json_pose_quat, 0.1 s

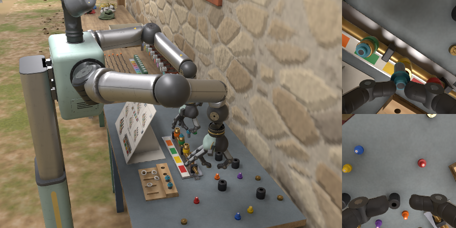R 474 -383 197, -1 0 -100, -82 57 0, 21, tips 0 -20 129, 23 103 129, 0 19 130, -23 103 129. L 525 -8 148, -1 3 -100, 41 -91 -3, 8, tips 0 15 130, 23 -78 145, 0 -11 131, -23 -78 145. Base. Camera -68 -1409 1006, 30 84 -45, 94 -34 0
{"right": {"position": [0.474, -0.383, 0.197], "rotation": [0.003, 0.465, -0.885, 0.000], "gripper": 0.021, "thumb": [0.000, -0.020, 0.129], "index": [0.023, 0.103, 0.129], "middle": [0.000, 0.019, 0.130], "ring": [-0.023, 0.103, 0.129]}, "left": {"position": [0.525, -0.008, 0.148], "rotation": [0.016, -0.977, -0.212, 0.000], "gripper": 0.008, "thumb": [0.000, 0.015, 0.130], "index": [0.023, -0.078, 0.145], "middle": [0.000, -0.011, 0.131], "ring": [-0.023, -0.078, 0.145]}, "base": [0.000, 0.000, 0.000]}

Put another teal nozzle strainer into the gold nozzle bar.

{"right": {"thumb": [0.000, -0.020, 0.128]}, "left": {"position": [0.529, 0.032, 0.150], "rotation": [0.017, -0.977, -0.211, -0.001], "gripper": 0.000, "thumb": [0.000, 0.009, 0.127], "middle": [0.000, -0.003, 0.127]}}
